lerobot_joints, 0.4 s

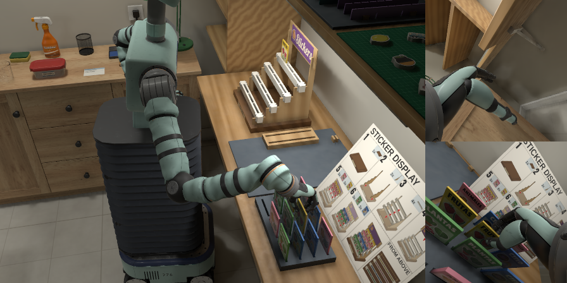R joints 14 51 31 91 91 -100 10, 460 -543 954, 7 1 -100, 99 14 7, 15, tips 13 26 104, 18 53 105, 3 53 106. L joints -45 51 -49 112 -57 -99 169, 65 375 729, 47 33 -82, -67 -47 -57, 81, tips 13 10 103, 18 -89 104, 3 -90 105. Torso joints 252. Base. Camera 170 -1352 1844, 3 79 -62, 100 -5 -1
{"right_j1.pos": 14.3, "right_j2.pos": 51.1, "right_j3.pos": 30.8, "right_j4.pos": 91.5, "right_j5.pos": 91.3, "right_j6.pos": -99.9, "right_j7.pos": 9.8, "right_grip.pos": 18, "right_thumb_x.pos": 12.8, "right_thumb_y.pos": 25.7, "right_thumb_z.pos": 104.1, "right_index_x.pos": 17.8, "right_index_y.pos": 52.8, "right_index_z.pos": 105.2, "right_middle_x.pos": 3.1, "right_middle_y.pos": 53.0, "right_middle_z.pos": 105.5, "left_j1.pos": -45.2, "left_j2.pos": 51.0, "left_j3.pos": -48.5, "left_j4.pos": 111.7, "left_j5.pos": -56.7, "left_j6.pos": -99.4, "left_j7.pos": 168.7, "left_grip.pos": 100, "left_thumb_x.pos": 12.7, "left_thumb_y.pos": 10.4, "left_thumb_z.pos": 103.3, "left_index_x.pos": 17.8, "left_index_y.pos": -89.1, "left_index_z.pos": 104.3, "left_middle_x.pos": 3.4, "left_middle_y.pos": -89.5, "left_middle_z.pos": 105.2, "t1.pos": 251.8, "forward.pos": 0.0, "left.pos": 0.0, "turn_left.pos": 0.0}

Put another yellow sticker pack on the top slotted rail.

{"right_j1.pos": 14.4, "right_j2.pos": 51.2, "right_j3.pos": 30.8, "right_j4.pos": 91.3, "right_j5.pos": 91.3, "right_j6.pos": -99.9, "right_j7.pos": 9.7, "right_grip.pos": 10, "right_thumb_x.pos": 12.9, "right_thumb_y.pos": 30.3, "right_thumb_z.pos": 104.6, "right_index_x.pos": 17.8, "right_index_y.pos": 50.8, "right_index_z.pos": 105.2, "right_middle_x.pos": 3.1, "right_middle_y.pos": 51.0, "right_middle_z.pos": 105.5, "left_j1.pos": -45.2, "left_j2.pos": 51.0, "left_j3.pos": -48.5, "left_j4.pos": 111.7, "left_j5.pos": -56.7, "left_j6.pos": -99.4, "left_j7.pos": 168.7, "left_grip.pos": 100, "left_thumb_x.pos": 12.7, "left_thumb_y.pos": 10.3, "left_thumb_z.pos": 103.3, "left_index_x.pos": 17.8, "left_index_y.pos": -89.0, "left_index_z.pos": 104.3, "left_middle_x.pos": 3.4, "left_middle_y.pos": -89.5, "left_middle_z.pos": 105.2, "t1.pos": 251.8, "forward.pos": 0.0, "left.pos": 0.0, "turn_left.pos": 0.0}
